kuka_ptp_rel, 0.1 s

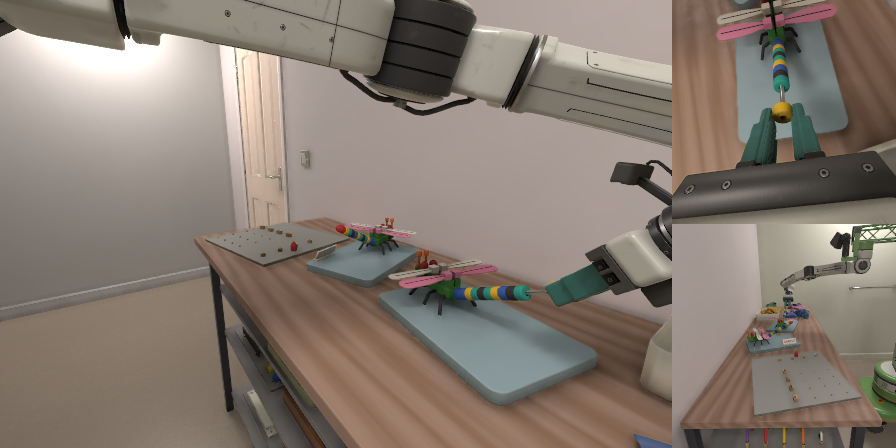R joints -12 86 110 52 -68 -105 44, 909 -5 144, -7 71 -70, 100 10 0, 21. Torso joints 515. Base. Camera 518 -273 325, 27 94 -23, 96 -28 -1

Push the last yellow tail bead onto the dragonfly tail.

PTP_REL {A1 -0.15, A2 -0.14, A3 0.04, A4 -0.04, A5 0.14, A6 0.18, A7 0.07}
GRIP(14.2)
